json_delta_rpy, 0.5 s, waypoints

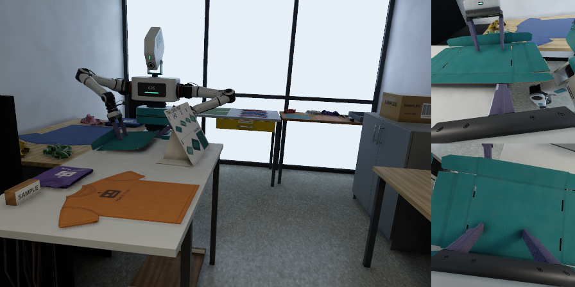R 426 -96 22, -3 34 -94, 99 12 1, 110. L 325 108 21, 20 -76 -62, -96 -27 1, 0. Base. Camera 2278 707 480, -96 -11 -24, -12 99 4

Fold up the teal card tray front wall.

{"right": {"position": {"x": -3.3, "y": 0.6, "z": -12.6}, "rotation": {"roll": 0.1, "pitch": 0.3, "yaw": 1.1}}, "left": {"position": {"x": 44.7, "y": -18.4, "z": 21.5}, "rotation": {"roll": 11.7, "pitch": 3.2, "yaw": -7.3}}, "base": {"forward": 0.0, "left": -0.2, "turn_left": 0.0}}
